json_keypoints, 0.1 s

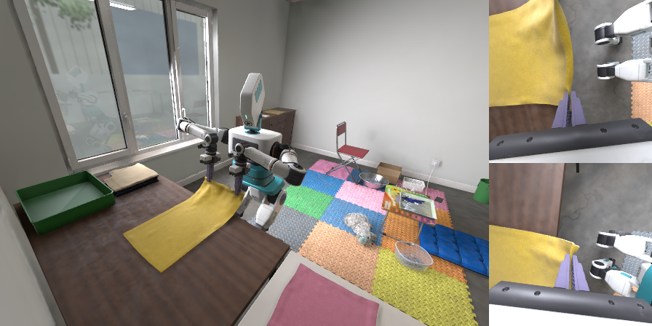R 357 -101 857, 11 0 -99, -99 -1 -11, 5. L 355 123 857, 12 0 -99, -99 -1 -12, 5. Base. Camera 1106 737 1478, -72 -55 -41, -62 79 3
{"right": {"points": [343.4, -101.5, 976.5, 369.7, -101.2, 858.7, 344.5, -101.4, 855.8]}, "left": {"points": [340.8, 123.1, 975.8, 342.4, 122.9, 855.2, 367.5, 123.2, 858.1]}, "base": [0.0, 0.0, 0.000]}

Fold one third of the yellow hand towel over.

{"right": {"points": [320.2, -101.5, 979.6, 345.3, -101.6, 861.6, 319.9, -101.9, 859.0]}, "left": {"points": [317.2, 122.6, 979.9, 317.3, 122.4, 859.2, 343.5, 122.8, 862.1]}, "base": [-0.2, 0.0, 0.000]}
